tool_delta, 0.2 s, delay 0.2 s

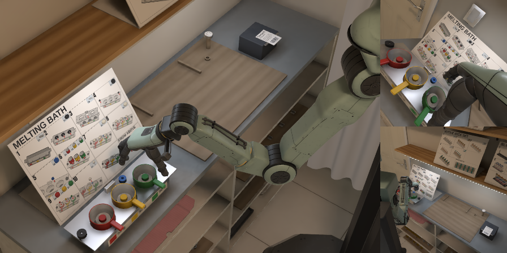R -140 1304 1080, 0 100 0, -93 0 37, 115, tips 20 -12 148, 30 125 149, 8 123 150, -13 49 79. Base. Camera 1422, 0 72 69, 100 0 0

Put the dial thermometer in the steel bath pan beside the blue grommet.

R473502497500500501486t500508501i500488501m501491500r500500499 B500500500
